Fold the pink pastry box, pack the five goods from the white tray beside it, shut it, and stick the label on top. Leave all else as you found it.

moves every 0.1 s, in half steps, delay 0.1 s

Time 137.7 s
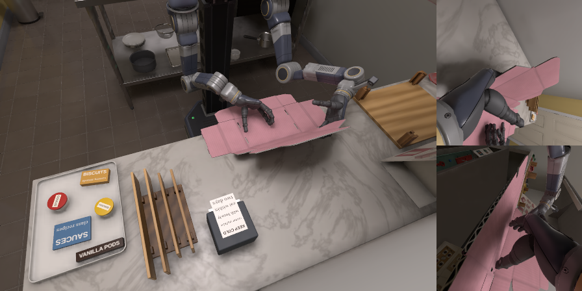C556 R547682400531547417594496533092t516494625i521601626m504600625r488601622l472599605e473700483 L593651385406494466475443578096t515513623i521397625m504394625r487393622l471397603e590676476

L486506549462512464500i499496499l500499500
Rt505502500 L487516547463510462500l501498499
L488526545463510462500i500498499
L489532543465510461500
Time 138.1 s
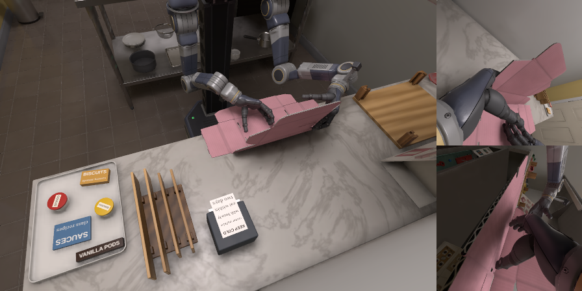C556 R547682400531547417594496533092t516493624i521601625m504600625r488601622l472599605e473700483 L590654396405513473471476593096t515513623i521394624m504394625r487393622l472397603e587683483

Rt505502501 L490530541466510460500
Ri512495501 L494524536471516459500
L500520527478524459500i500499500
L504516519484530457500
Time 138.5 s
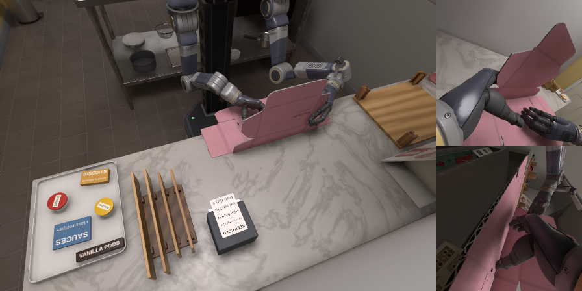C556 R547682400531547417594496533092t515494624i521601625m504600625r488601622l472599605e473700483 L589661405409535477478507597096t515513623i521394624m504394625r487393622l472395602e586688489

L506512515489532457500
L506510515491534457500
Ri512495502 L507510513490534458500i500503501
L506512508489536461500
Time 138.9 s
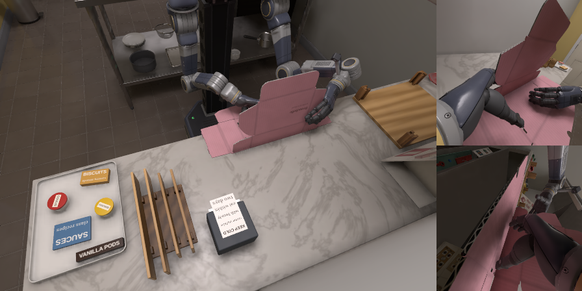C556 R547682400531547417594496533092t515493624i521601625m504600625r488601622l472599605e473700483 L591664408419559492503518598096t515513623i521391623m504394625r487393622l472395602e593683486

Ri512494501 L505516504490540465500i500505502
Rt504502501 L506518498490542468500
L507520495490544468500i500506502
L505520494493546470500i500507502
